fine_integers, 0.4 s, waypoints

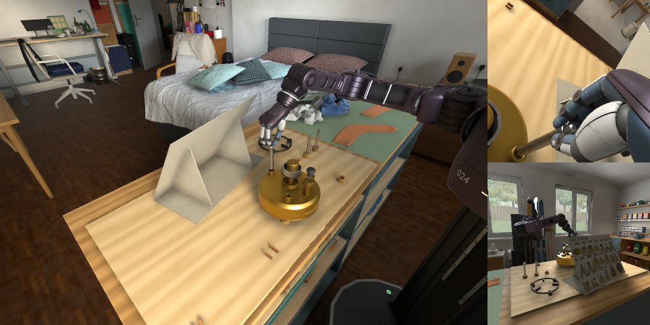R 532 -228 211, 0 0 -100, 87 50 0, 3, tips 13 31 104, 20 47 105, 5 48 105, -9 35 47, -18 35 43. Base. Camera 627 379 573, -1 -82 -58, -100 2 -1
53188,-22840,21084,-15725,-27175,-28,331,1285,3145,10395,1976,4688,10511,518,4784,10493,-883,3530,4682,-1836,3522,4253,0,0,0

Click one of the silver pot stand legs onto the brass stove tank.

53050,-22917,21118,-15727,-27169,-33,0,1492,4741,9776,1786,3794,10177,455,4029,10103,-902,3550,4659,-1779,3447,4314,1,-27,2
